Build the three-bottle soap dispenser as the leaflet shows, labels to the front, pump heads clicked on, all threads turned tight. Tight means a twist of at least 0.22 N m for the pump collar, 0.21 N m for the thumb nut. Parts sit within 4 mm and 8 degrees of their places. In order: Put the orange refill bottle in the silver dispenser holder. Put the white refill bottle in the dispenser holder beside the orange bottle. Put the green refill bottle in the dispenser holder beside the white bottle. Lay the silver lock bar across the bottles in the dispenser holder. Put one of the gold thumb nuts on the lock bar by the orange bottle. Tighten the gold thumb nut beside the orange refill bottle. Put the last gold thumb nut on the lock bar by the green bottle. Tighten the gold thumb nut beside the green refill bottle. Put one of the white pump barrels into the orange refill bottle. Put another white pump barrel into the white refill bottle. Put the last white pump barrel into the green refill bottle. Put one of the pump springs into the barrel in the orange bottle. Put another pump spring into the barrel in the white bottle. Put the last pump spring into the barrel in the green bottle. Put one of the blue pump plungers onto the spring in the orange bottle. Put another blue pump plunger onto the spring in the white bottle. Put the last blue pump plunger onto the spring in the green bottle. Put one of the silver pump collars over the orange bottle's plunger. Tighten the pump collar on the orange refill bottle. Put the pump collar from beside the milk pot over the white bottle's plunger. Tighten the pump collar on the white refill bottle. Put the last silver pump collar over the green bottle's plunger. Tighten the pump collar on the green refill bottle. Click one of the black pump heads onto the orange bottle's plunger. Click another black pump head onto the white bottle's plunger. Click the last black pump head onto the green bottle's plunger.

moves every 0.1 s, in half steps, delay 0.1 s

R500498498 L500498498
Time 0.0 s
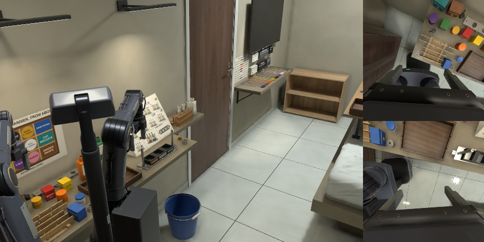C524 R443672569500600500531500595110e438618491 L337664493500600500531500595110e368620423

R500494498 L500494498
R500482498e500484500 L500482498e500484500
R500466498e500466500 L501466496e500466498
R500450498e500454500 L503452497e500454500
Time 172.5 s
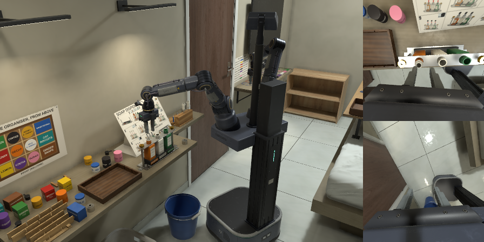C524 R644698861500600500559500419055e665604795 L450693649499600500571501571034e527619649

L586504605500538498500
L586506605500538498500
L584508602502538498500e552476515
L581508606502540500500e544494495
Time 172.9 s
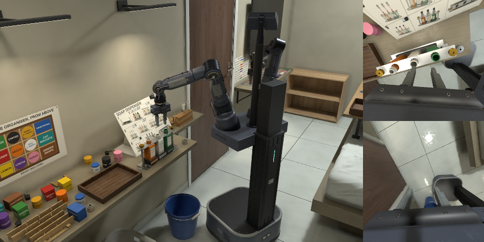C524 R644698862500600500559500419055e665604795 L466693669500600499586501551039e538607658

L574506610502540500500e528504486
L563504614500538500500e505502495
L556504621500538498500
L550504626500538498500
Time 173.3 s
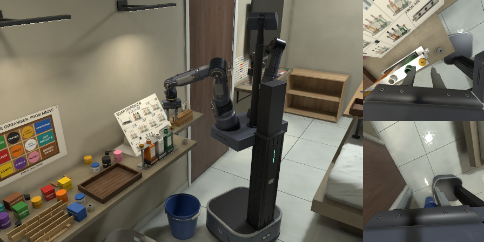C524 R644698862500600500559500419055e665604795 L481695691499600499597501525039e544606657

L547504625502538498500
L542506626502536500500
L534504624502536500500
L527504629502536500500
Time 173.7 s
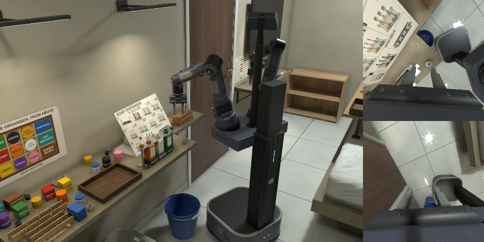C524 R644698862500600500559500419055e665604795 L490696717500600499600500499039e538603666

L520504633502534500500
L514504634502532500500
L510502633502534500500
L508502633502534498500
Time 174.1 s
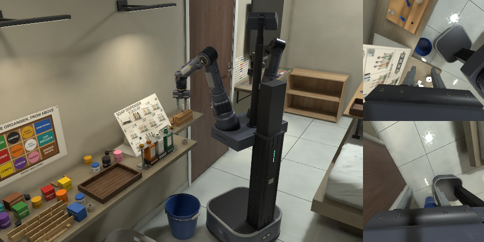C524 R644698862500600500559500419055e665604795 L495698744500600499597500475039e534596691

L508504633502532498500
L507504628504530501500
L508502624504532501500
L505502599502526500500
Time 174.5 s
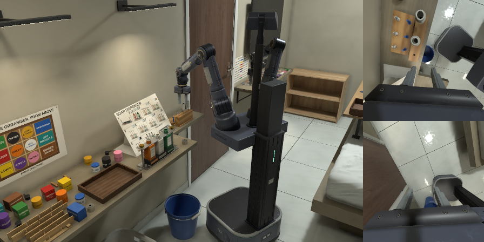C524 R644698862500600500559500419055e665604794 L497699771500600499588499453039e534597717

L503500570502518500500
L502498539502510500500
L501498516
hold
